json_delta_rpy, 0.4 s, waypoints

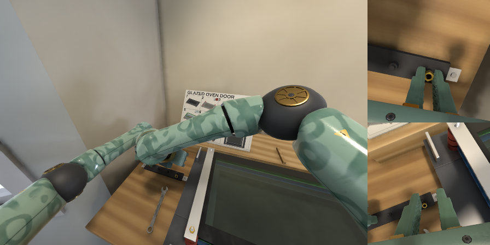R 555 16 164, 55 -32 -77, -49 -87 0, 24. L 648 180 22, 0 0 -100, 33 94 0, 12. Base. Head 0 30. Camera 196 0 535, 87 0 -50, 0 -100 0

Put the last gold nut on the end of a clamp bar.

{"right": {"position": {"x": 6.7, "y": 33.7, "z": -78.0}, "rotation": {"roll": -1.7, "pitch": -1.1, "yaw": 6.2}}, "left": {"position": {"x": 0.7, "y": -0.1, "z": -0.9}, "rotation": {"roll": 0.0, "pitch": -0.3, "yaw": 0.0}, "grip": 0.09}, "base": {"forward": 0.0, "left": 0.1, "turn_left": 0.0}}
